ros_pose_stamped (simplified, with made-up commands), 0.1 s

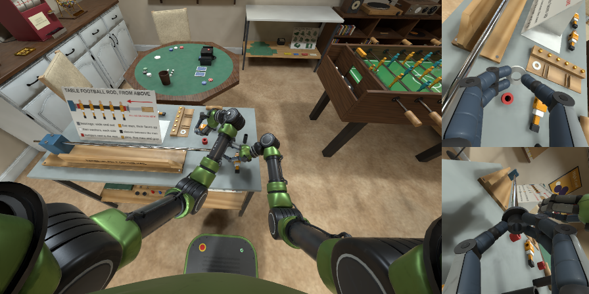R 551 24 867, 11 99 -7, 48 1 88, 21, tips 0 -19 145, 12 18 146, -12 20 146. L 641 155 923, -2 72 -70, 95 24 21, 15, tips 0 17 145, 12 -14 147, -12 -15 147. Base. Camera 106 4 1543, 57 4 -82, 6 -100 0
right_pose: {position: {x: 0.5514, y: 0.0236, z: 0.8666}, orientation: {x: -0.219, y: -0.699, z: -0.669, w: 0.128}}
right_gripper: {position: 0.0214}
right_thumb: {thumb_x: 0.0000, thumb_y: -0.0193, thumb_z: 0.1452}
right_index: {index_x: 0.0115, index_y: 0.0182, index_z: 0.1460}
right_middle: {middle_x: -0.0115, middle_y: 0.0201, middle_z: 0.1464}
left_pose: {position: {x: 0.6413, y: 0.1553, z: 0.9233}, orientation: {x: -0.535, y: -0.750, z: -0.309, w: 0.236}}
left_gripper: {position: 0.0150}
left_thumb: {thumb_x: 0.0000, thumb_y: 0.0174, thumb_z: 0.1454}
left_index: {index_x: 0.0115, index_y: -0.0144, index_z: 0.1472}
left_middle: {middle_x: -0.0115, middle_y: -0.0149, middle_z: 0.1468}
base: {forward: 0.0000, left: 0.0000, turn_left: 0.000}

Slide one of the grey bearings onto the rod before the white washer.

right_pose: {position: {x: 0.5482, y: 0.0259, z: 0.8640}, orientation: {x: -0.225, y: -0.693, z: -0.671, w: 0.138}}
right_gripper: {position: 0.0068}
right_thumb: {thumb_x: 0.0000, thumb_y: -0.0112, thumb_z: 0.1423}
right_index: {index_x: 0.0115, index_y: 0.0127, index_z: 0.1442}
right_middle: {middle_x: -0.0115, middle_y: 0.0116, middle_z: 0.1437}
left_pose: {position: {x: 0.6413, y: 0.1553, z: 0.9232}, orientation: {x: -0.535, y: -0.750, z: -0.309, w: 0.236}}
left_gripper: {position: 0.0000}
left_thumb: {thumb_x: 0.0000, thumb_y: 0.0080, thumb_z: 0.1422}
left_index: {index_x: 0.0115, index_y: -0.0059, index_z: 0.1442}
left_middle: {middle_x: -0.0115, middle_y: -0.0080, middle_z: 0.1441}
